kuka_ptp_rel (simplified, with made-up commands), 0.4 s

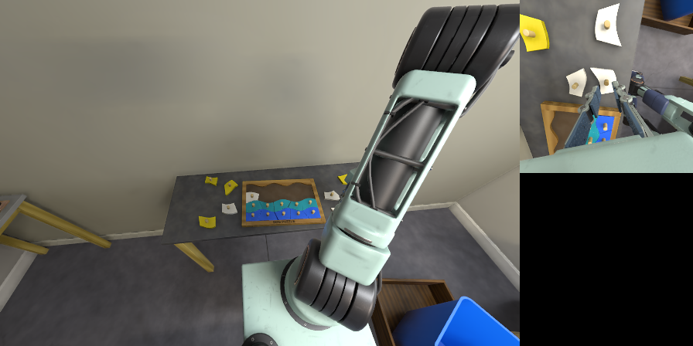R joints 32 35 -12 122 16 25 13, 325 -273 75, -1 0 -100, -94 -33 1, 28. Torso joints 397. Base. Camera -5 127 741, 62 -6 -78, -10 -99 0

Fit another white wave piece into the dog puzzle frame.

PTP_REL {A1 0.33, A2 0.54, A3 0.26, A4 -0.06, A5 0.20, A6 -0.47, A7 -0.28}
